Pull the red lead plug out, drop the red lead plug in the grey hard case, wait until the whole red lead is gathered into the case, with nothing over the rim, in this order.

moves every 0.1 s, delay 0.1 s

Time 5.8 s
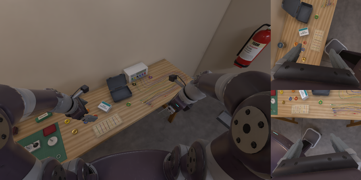C551 R536625323465593514566514574094e541533260 L443635326522591534561515422094e447534259 E493550

hold
B501498501
B502494503
R501500500 B504487506
B506480508
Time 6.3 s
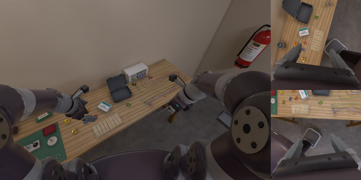C551 R536625323465593514566513574094e543533260 L443635326522591535561514422094e449534260 E493550

B508474511
B510468514
B512462517
L501499500 B514457519
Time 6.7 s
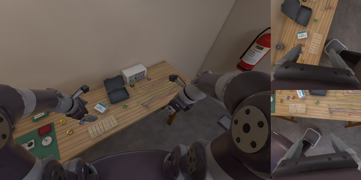C551 R536625323465593514566513574094e542533260 L443635326522591534561514422094e448534260 E493550

B515452521
B517447523
B519443525
B520440526
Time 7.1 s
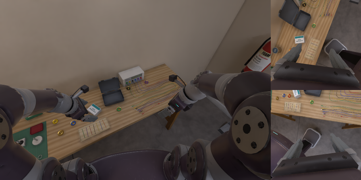C551 R536625323465593514566513574094e542533260 L443635326522591535561514422094e448534260 E493550

B520437527
B521434529
B522433530
B523432530
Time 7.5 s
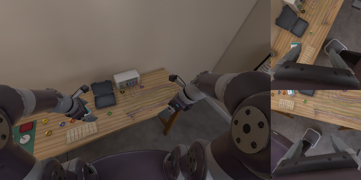C551 R536625323465593514566513574094e542533261 L443635326522591535561515422094e448534260 E493550

B523433530
B523432530
B523432530
B522434529
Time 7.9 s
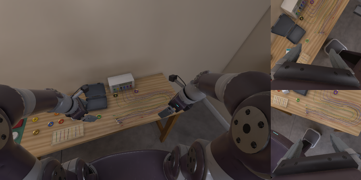C551 R536625323465593514566514574094e541533260 L443635326522591534561515422094e447534259 E493550

B521436528
B520439526
B519442525
B517446524
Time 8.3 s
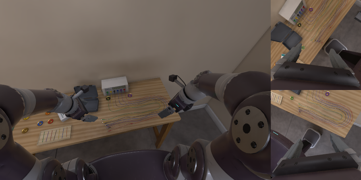C551 R536625323465593514566514574094e540533260 L443635326522591534561515422094e447534259 E493550

B516450523
B515455520
B513460517
B511465515
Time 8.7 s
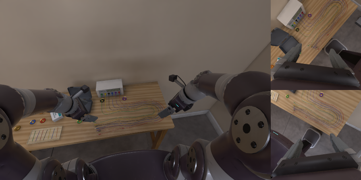C551 R536625323465593514566514574094e539533259 L443635326522591534561515422094e445534258 E493550

B509472512
B507478510
B504484507
B502490504
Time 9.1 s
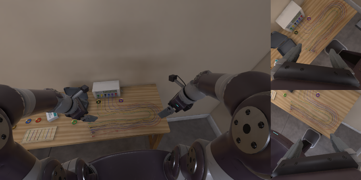C551 R535625323465593514566514574094e540533259 L443635326522591534561514422094e447534259 E493550

hold
hold
hold
hold
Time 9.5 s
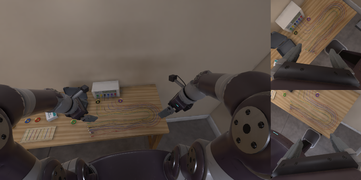C551 R536625323465593514566514574094e541533260 L443635326522591534561514422094e448534259 E493550

hold
hold
hold
hold
